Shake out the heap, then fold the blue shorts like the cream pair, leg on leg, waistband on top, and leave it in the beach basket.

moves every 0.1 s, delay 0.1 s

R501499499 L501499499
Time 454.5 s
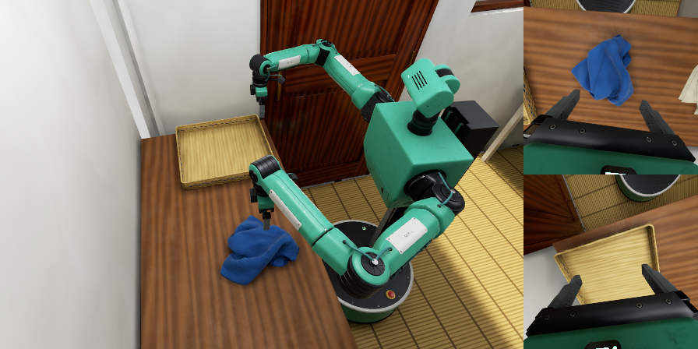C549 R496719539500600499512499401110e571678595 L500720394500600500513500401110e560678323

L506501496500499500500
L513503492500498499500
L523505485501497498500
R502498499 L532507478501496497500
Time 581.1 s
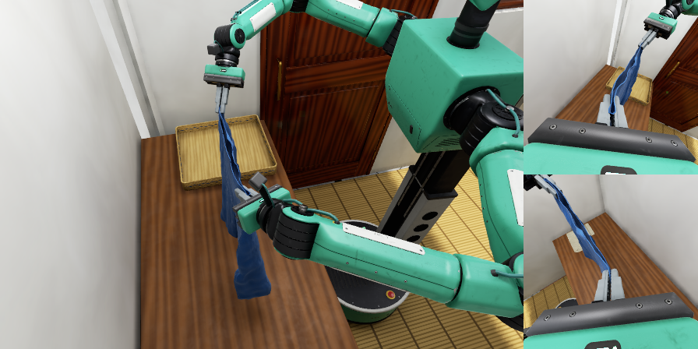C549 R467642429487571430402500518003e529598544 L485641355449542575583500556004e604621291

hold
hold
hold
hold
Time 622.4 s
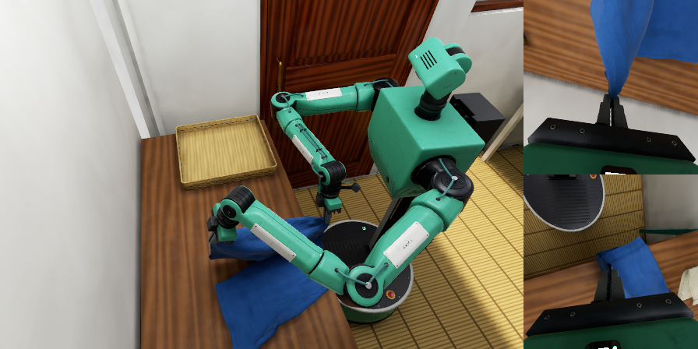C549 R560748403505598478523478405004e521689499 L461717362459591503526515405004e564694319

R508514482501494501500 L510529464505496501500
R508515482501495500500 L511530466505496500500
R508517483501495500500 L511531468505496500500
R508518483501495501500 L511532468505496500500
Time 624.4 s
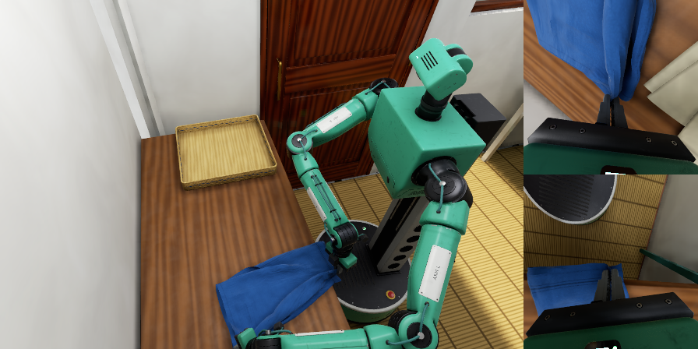C549 R572783372507599489555487417004e536707463 L480778303455587521546543422004e597717302

R502505497500498500500 L504509493502499501500
R501503499 L503504496
R502501500500499500500 L502501498500499500500
hold
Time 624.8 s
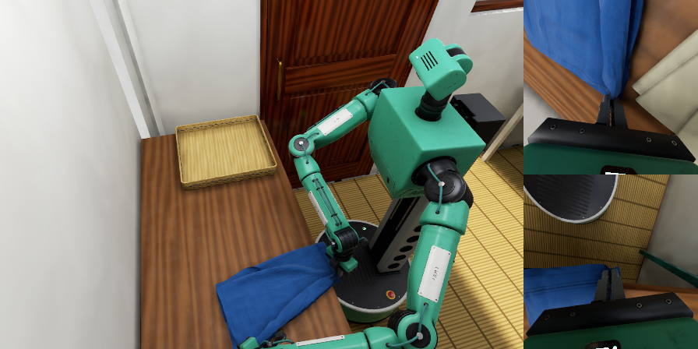C549 R572786370507599490557488419004e538709461 L481783299454586523547546424004e597719302

hold
hold
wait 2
L501498502
R500499502
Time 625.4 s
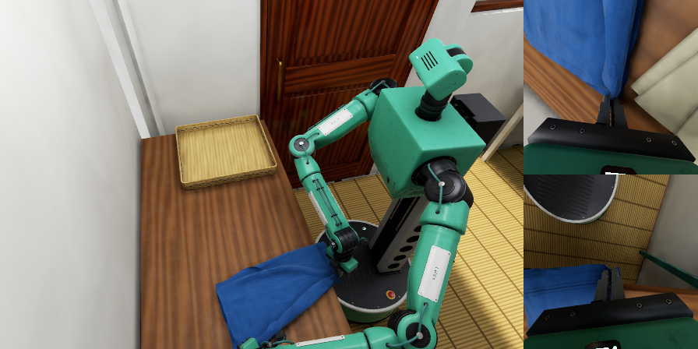C549 R572786370507599490557488419004e538709461 L481783299454586523547545424004e597719303

hold
hold
hold
R501498501500500500512 L501497501500500500512
R501496501500500500522 L502496501500500500522
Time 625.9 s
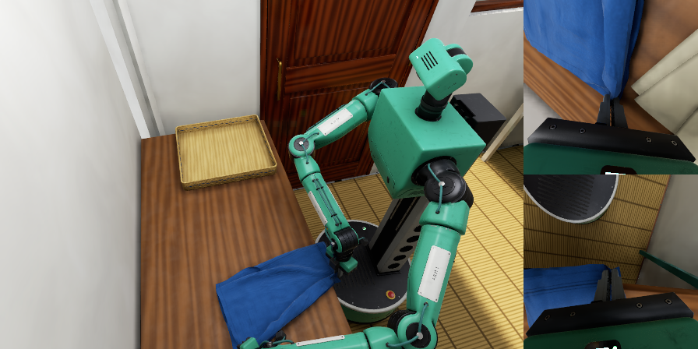C549 R572786370507599490557488419004e538709461 L481783299454586523547545424004e597719302

R501494501 L503493500
R501490501500500501525 L505491499500500500503
R501482501 L509483496
R501474501500500500526e496484498 L512477495
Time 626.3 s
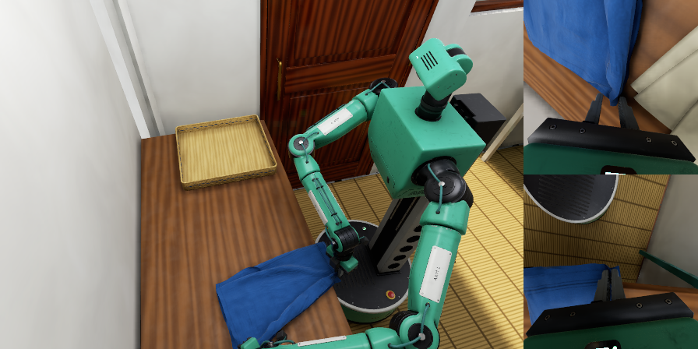C549 R572784370507599490557488419006e537708461 L482781298454586523547545425029e598718302

R500469502499502500500 L515474496498501498500
R499467503498503502503 L517476501496503495500
R497467507496505503500 L518477507494505493500
R495467512495506503503 L518478511493506491500
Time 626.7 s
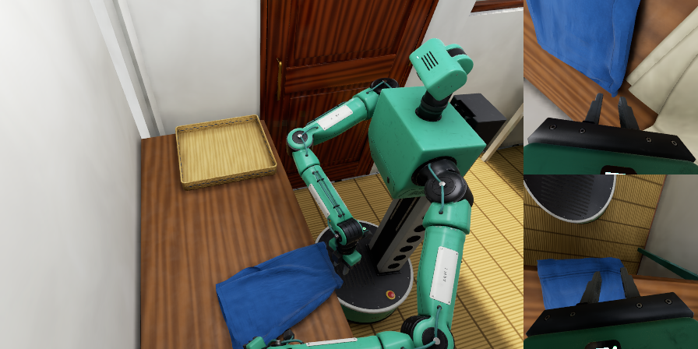C549 R572771371504599488555488418035e534699464 L489771297459589521547540422029e604711296

R493467518495506503500 L518480516492506490500
R491466523495506503503e486478523 L518481520492505490500
R489465528496507503500 L519482526492505490500
R488464532496507503503 L520483530492506490500
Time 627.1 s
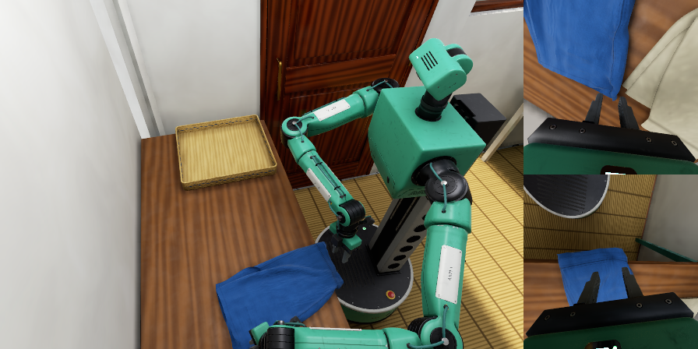C549 R568757378498598480548484414041e527690474 L496764304473595513545525414029e604706295

R487464536495506503500 L520484535492506490500
R487466537495506503500 L519486537493505491500
R491478525 L513491526495504494500
hold
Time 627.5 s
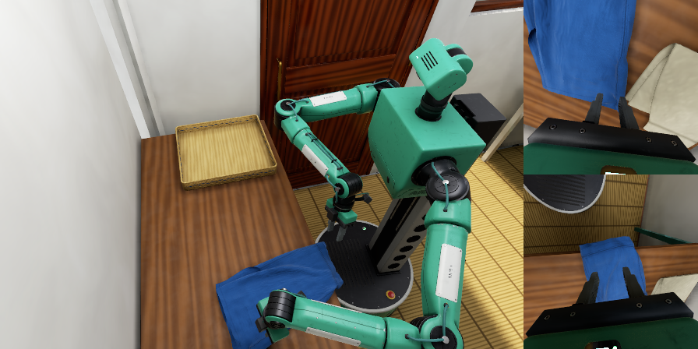C549 R563743393492596474541479411044e522683489 L503758318486599504541509409029e602704295

hold
hold
hold
R501499503
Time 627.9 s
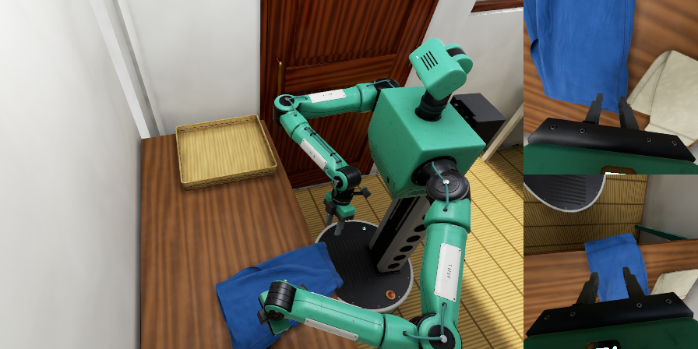C549 R562742393492596475541480411044e523683489 L504758318487599503540508409029e602704295

L500497503
R501499501 L500498503
hold
hold
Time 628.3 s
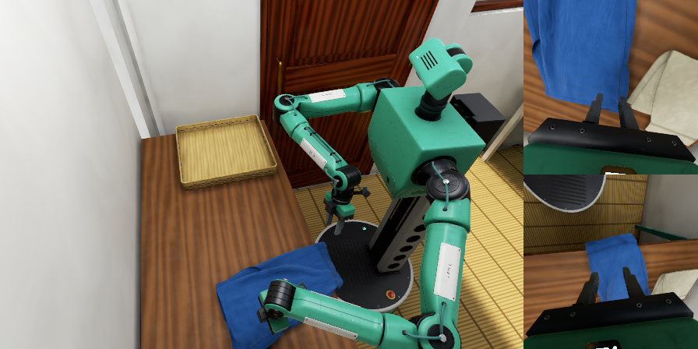C549 R562742393492596475541480411044e523683489 L504758319487599503540508409029e601704295

hold
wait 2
Re500497499 Le498502502
R501500501e500496499 Le498500502
Re500497499 Le498497502
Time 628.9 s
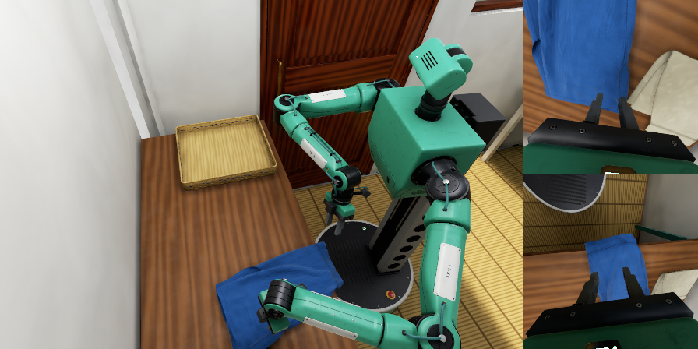C549 R562742393492596475541480411044e523682489 L504758319487599503540508409029e601704296

Re500498500 Le499495502
Re501496500 Le499493502
Re501495499 Le498492503
Re501494499 Le498491503
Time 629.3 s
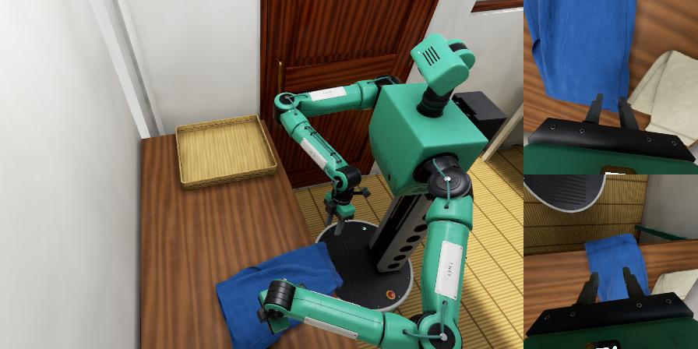C549 R562743393492596475541480411044e523681489 L504758319487599503540508409029e602702296

Re501494499 Le498490503
Re501494499 L501500502e498489503
Re501493499 Le498488503
Re502493499 L501499501e498488504
